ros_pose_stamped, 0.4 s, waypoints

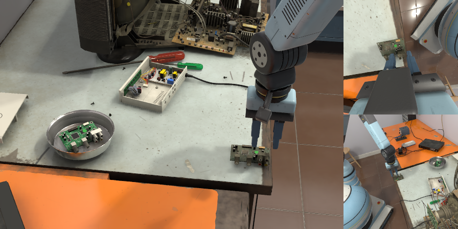R 314 -458 816, 0 0 -100, -69 72 0, 33. Camera 985 89 1547, -48 -62 -62, -79 61 0
pose: {position: {x: 0.3137, y: -0.4581, z: 0.8160}, orientation: {x: 0.372, y: -0.928, z: -0.001, w: 0.000}}
gripper: {position: 0.0330}

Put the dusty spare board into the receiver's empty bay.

pose: {position: {x: 0.3131, y: -0.4578, z: 0.7886}, orientation: {x: 0.372, y: -0.928, z: -0.001, w: 0.000}}
